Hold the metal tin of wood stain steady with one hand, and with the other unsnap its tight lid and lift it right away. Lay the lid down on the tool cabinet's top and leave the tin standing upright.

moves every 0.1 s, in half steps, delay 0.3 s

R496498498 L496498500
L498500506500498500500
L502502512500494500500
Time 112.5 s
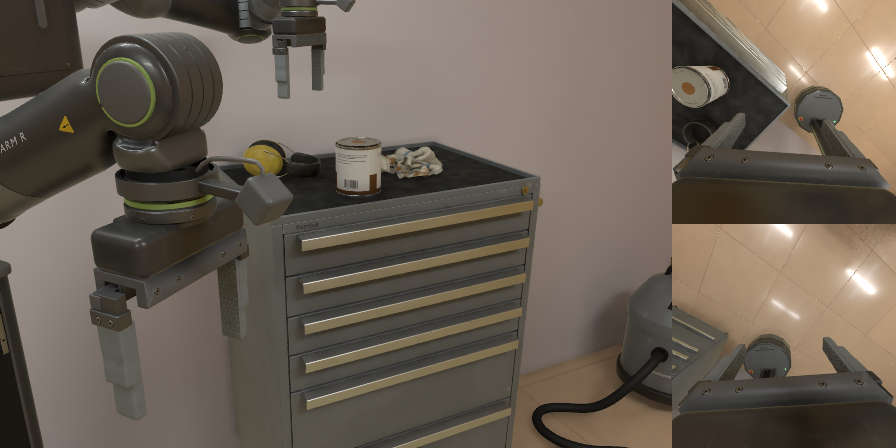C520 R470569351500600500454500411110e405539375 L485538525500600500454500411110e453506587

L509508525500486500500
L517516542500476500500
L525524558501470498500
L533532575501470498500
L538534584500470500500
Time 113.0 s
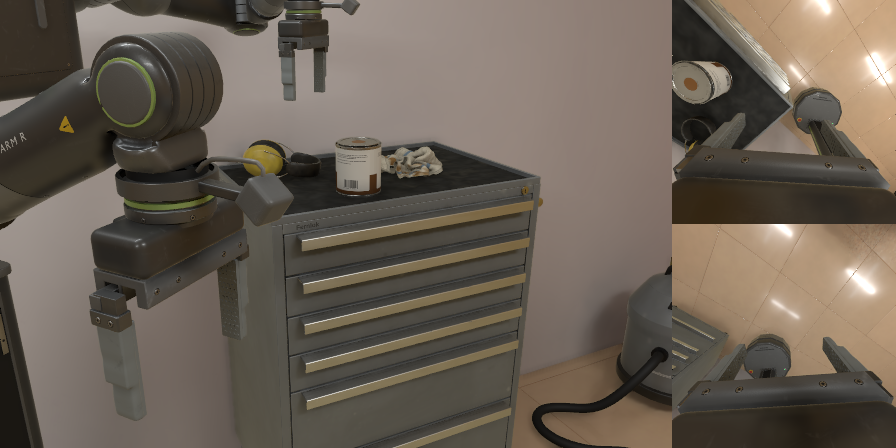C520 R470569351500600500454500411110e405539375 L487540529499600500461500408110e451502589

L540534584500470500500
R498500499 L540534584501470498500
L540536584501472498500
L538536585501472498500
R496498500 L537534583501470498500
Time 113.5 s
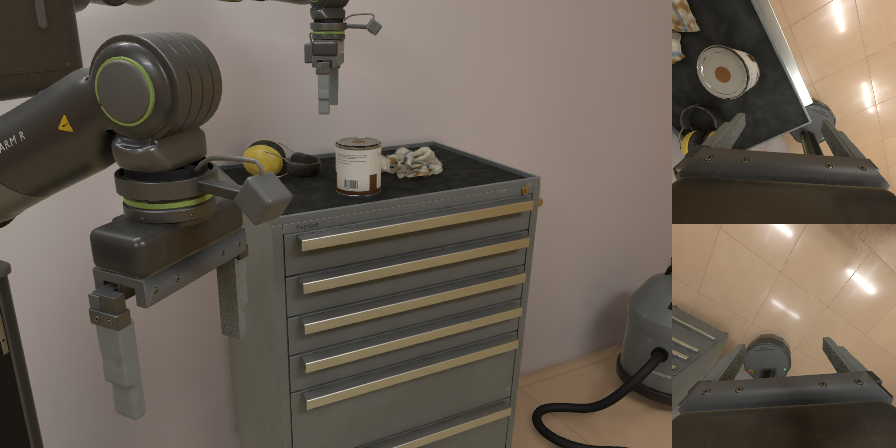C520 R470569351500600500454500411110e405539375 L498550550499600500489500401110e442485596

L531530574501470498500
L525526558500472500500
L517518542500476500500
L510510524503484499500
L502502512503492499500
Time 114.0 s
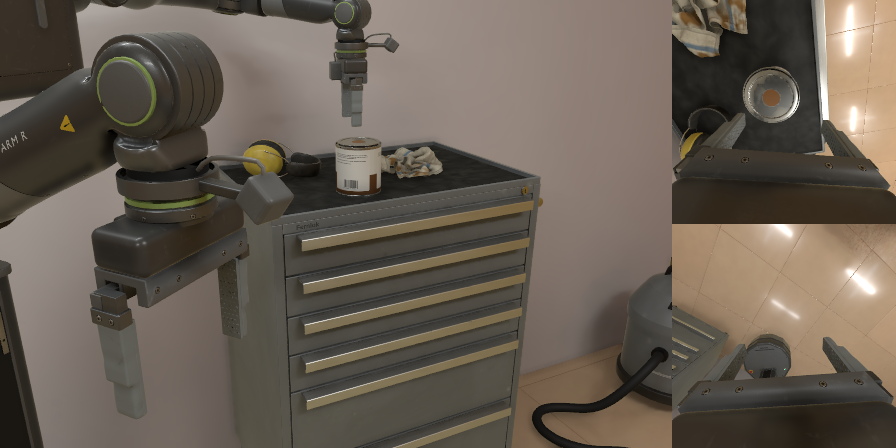C520 R470569351500600500454500411110e405539375 L509560572500600500517500402110e440492597

hold
hold
L496498498
hold
hold
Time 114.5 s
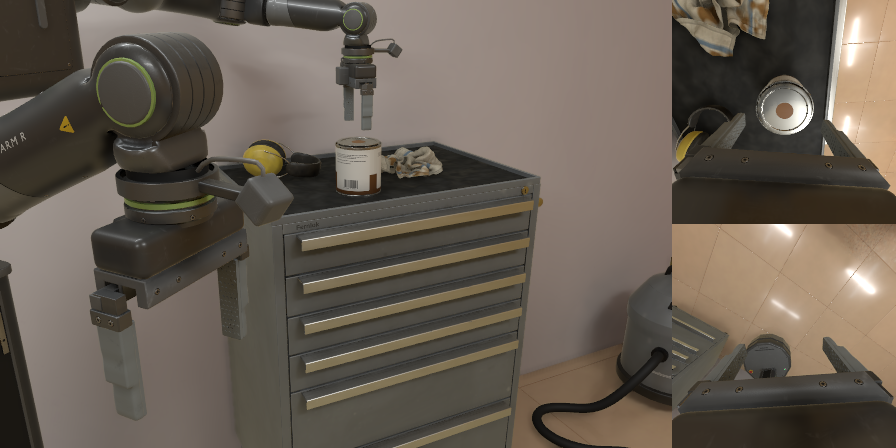C520 R470569351500600500454500411110e405539375 L512562577500600500528500404110e441497596

hold
L494496499
L492494499
L492492499
hold
hold
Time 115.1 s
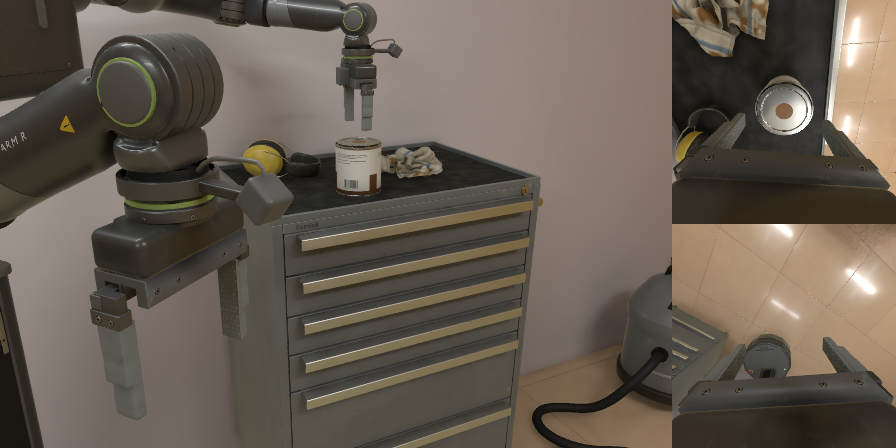C520 R470569351500600500454500411110e405539375 L512563577500600500528500404110e441498596

L496504500
L497512501
L502526501
L504538502498498499500
L502544501
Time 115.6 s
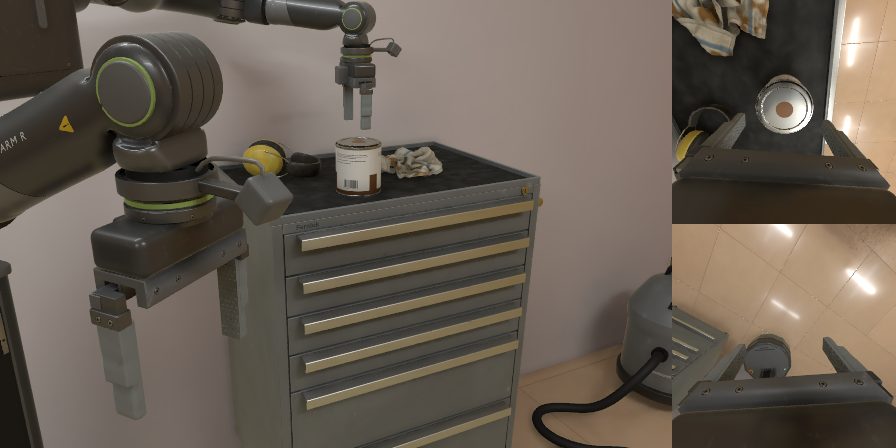C520 R470569351500600500454500411110e405539375 L512562577500600500528500404110e441497596

L498546499
L496544498
L496540500
L496530500
L496516498
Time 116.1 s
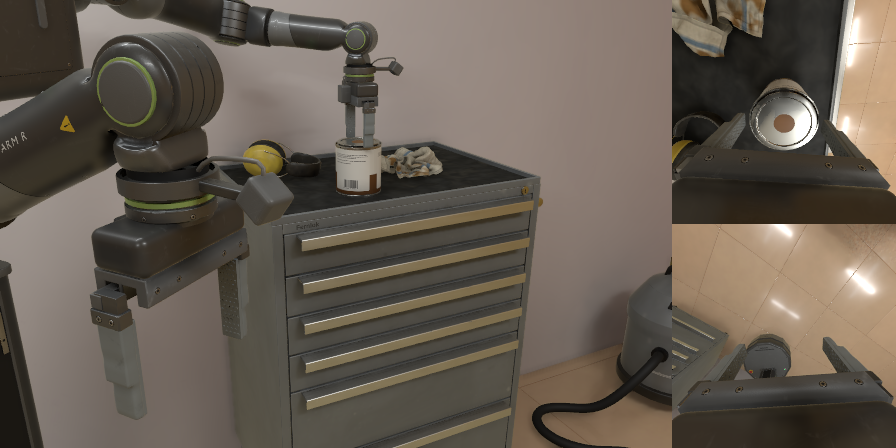C520 R470569351500600500454500411110e405539375 L513575578500600499529499404110e441511593

L496506498
hold
hold
L497496501501500498476
hold
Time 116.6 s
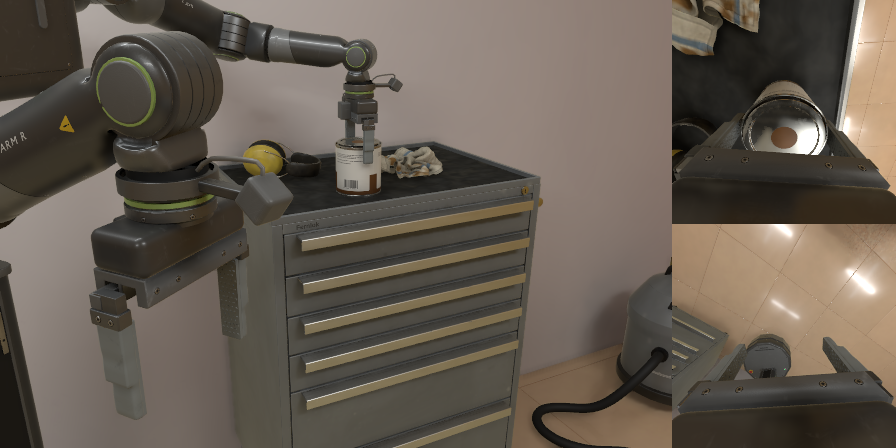C520 R470569351500600500454500411110e405539375 L513581577500600499528499404110e441516591

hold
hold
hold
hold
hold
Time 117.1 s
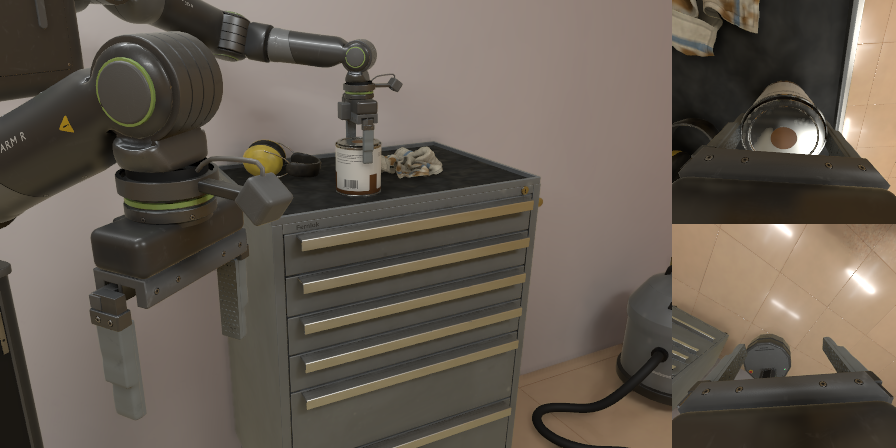C520 R470569351500600500454500411110e405539375 L513581578501600500528500404102e441516592

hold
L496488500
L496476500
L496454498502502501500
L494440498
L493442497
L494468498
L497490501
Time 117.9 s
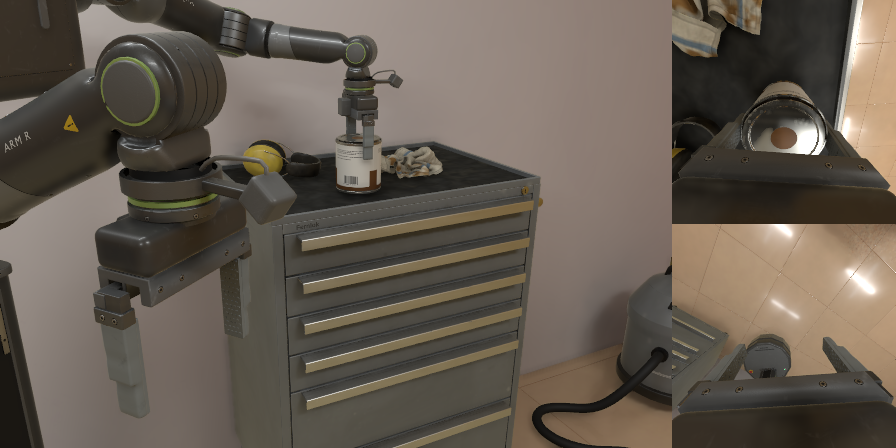C520 R471569351500600500454500411110e405539375 L513577578500600500528500404102e441512593

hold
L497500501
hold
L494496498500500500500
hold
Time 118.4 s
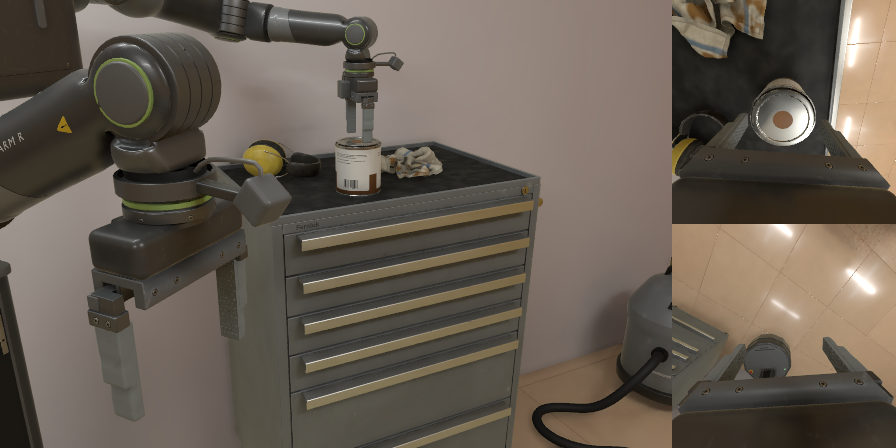C520 R470569351500600500454500411110e405539375 L513570578500600501528501404103e441506594

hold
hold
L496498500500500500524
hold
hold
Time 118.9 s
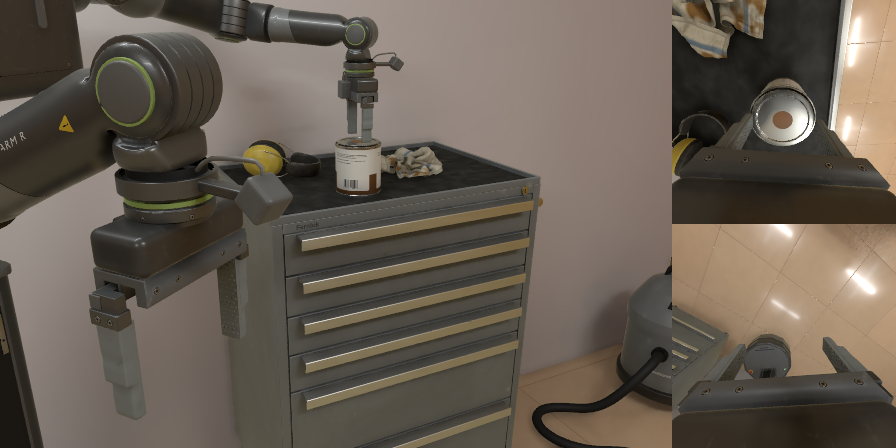C520 R470569351500600500454500411110e405539375 L513570577500600500528500404086e442506594

hold
hold
hold
hold
L496500500
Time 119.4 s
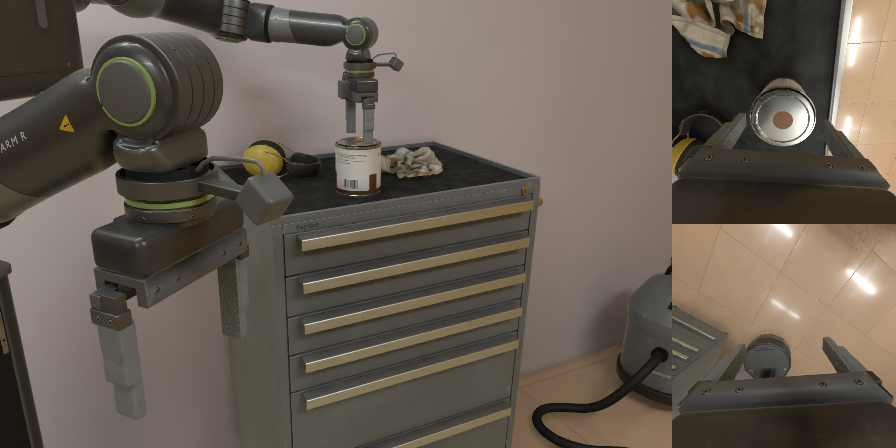C520 R470569351500600500454500411110e405539375 L513570578500600500528500404110e442506594

L495504502
L495514502
L495524502
L496530500
L496534498
L496526498
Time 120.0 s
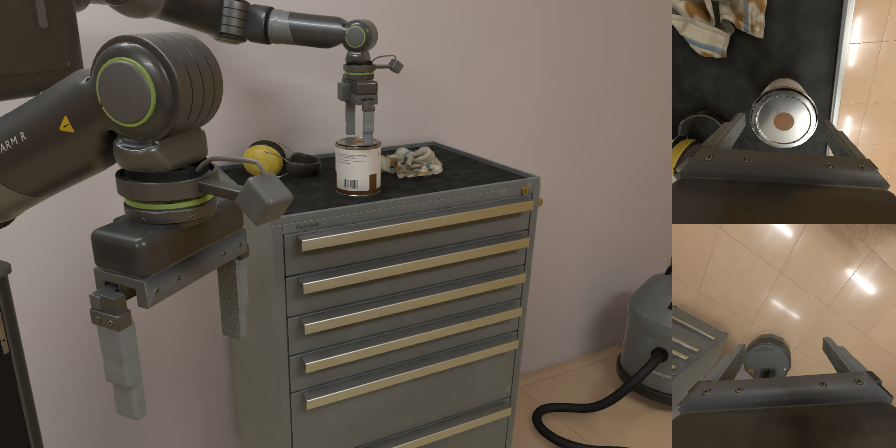C520 R470569351500600500454500411110e405539375 L513572578499600500528500404110e441508594

L496516498
L496506498
hold
L496498500498500499476
hold
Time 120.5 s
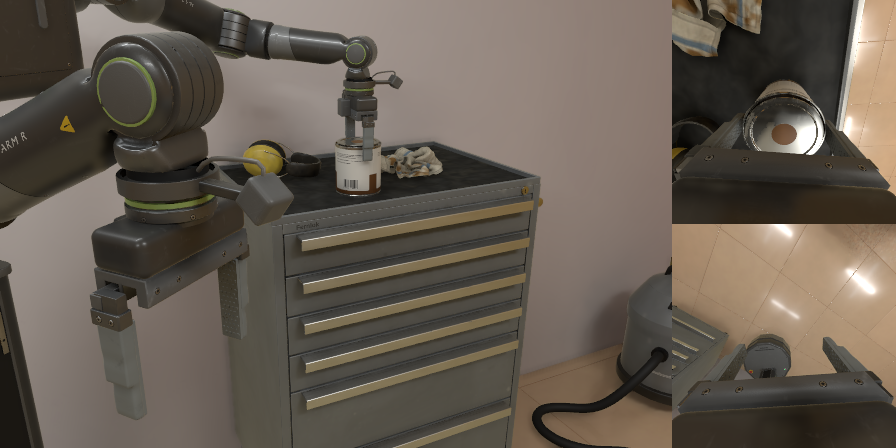C520 R470569351500600500454500411110e405539375 L513580578499600500528501404110e441515592

hold
hold
hold
L496496500
hold
